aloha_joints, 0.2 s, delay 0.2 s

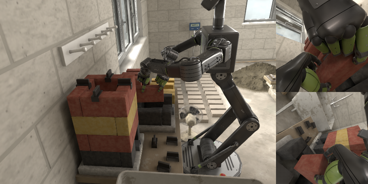R joints 64 4 -79 109 37 -70 1, 381 173 254, 48 2 -88, -1 100 1, 31, tips 14 16 124, 15 80 125, 6 45 63, -10 42 56, -22 42 51. L joints 88 59 -97 106 105 -45 -57, 485 178 255, 31 0 -95, -1 100 0, 32, tips 18 -14 124, 17 -78 126, 6 -45 63, -10 -43 56, -22 -42 51. Torso joints 458. Base. Camera 318 1354 813, 15 -88 -44, -99 -14 -7
[1.540, 1.024, -1.688, 1.846, 1.832, -0.779, -0.990, 0.33, 0.018, -0.014, 0.124, 0.017, -0.078, 0.126, 0.006, -0.045, 0.063, -0.010, -0.043, 0.056, -0.022, -0.042, 0.051, 1.118, 0.065, -1.386, 1.905, 0.647, -1.229, 0.010, 0.32, 0.014, 0.016, 0.124, 0.015, 0.080, 0.125, 0.006, 0.045, 0.063, -0.010, 0.042, 0.056, -0.022, 0.042, 0.051, 0.458, 0.000, 0.000, 0.000]

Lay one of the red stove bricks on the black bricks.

[1.505, 1.238, -1.658, 1.926, 1.933, -0.871, -1.170, 0.17, 0.017, -0.045, 0.117, 0.019, -0.046, 0.117, 0.006, -0.044, 0.063, -0.010, -0.043, 0.056, -0.021, -0.041, 0.052, 1.187, -0.153, -1.513, 1.785, 0.607, -1.240, 0.221, 0.17, 0.017, 0.047, 0.116, 0.018, 0.050, 0.118, 0.006, 0.045, 0.063, -0.011, 0.043, 0.056, -0.022, 0.042, 0.051, 0.461, 0.000, 0.000, 0.000]
